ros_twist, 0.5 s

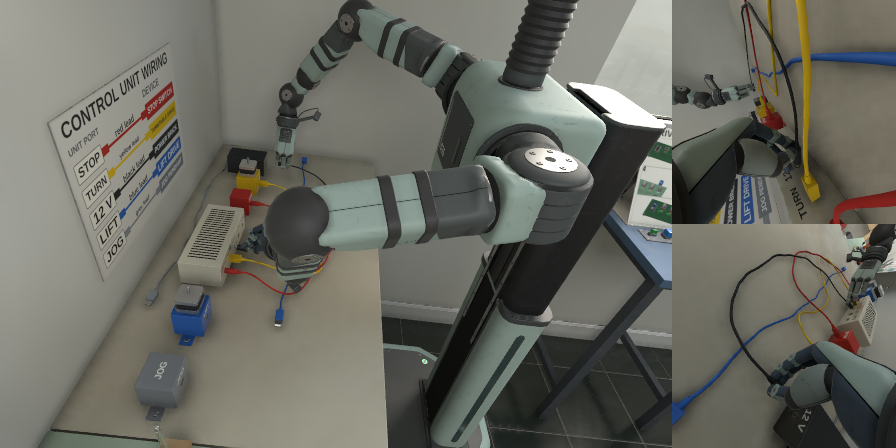R 473 -421 42, 10 -30 -95, -2 95 -31, 6, tips 12 30 104, 19 46 105, 6 49 105, -8 36 47. L 506 -32 36, 81 -11 -57, 14 99 0, 0, tips 18 -44 100, 22 -59 109, 4 -33 99, -8 -36 48. Base. Camera 338 645 660, -3 -79 -61, -99 -5 11

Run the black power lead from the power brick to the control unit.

right_twist: {linear: {x: -0.001, y: 0.000, z: 0.001}, angular: {x: 0.00, y: 0.00, z: 0.00}}
right_gripper: {position: 0.000}
right_thumb: {thumb_x: 0.000, thumb_y: 0.000, thumb_z: 0.000}
right_index: {index_x: 0.000, index_y: 0.000, index_z: 0.000}
right_middle: {middle_x: 0.000, middle_y: 0.000, middle_z: 0.000}
right_ring: {ring_x: 0.000, ring_y: 0.000, ring_z: 0.000}
left_twist: {linear: {x: -0.024, y: -0.011, z: -0.007}, angular: {x: 0.00, y: 0.00, z: 0.00}}
left_gripper: {position: 0.022}
left_thumb: {thumb_x: -0.012, thumb_y: 0.045, thumb_z: 0.010}
left_index: {index_x: -0.002, index_y: -0.004, index_z: -0.004}
left_middle: {middle_x: -0.001, middle_y: -0.046, middle_z: 0.012}
left_ring: {ring_x: 0.000, ring_y: 0.004, ring_z: 0.012}
cmd_vel: {linear: {x: 0.000, y: 0.000}, angular: {z: 0.000}}
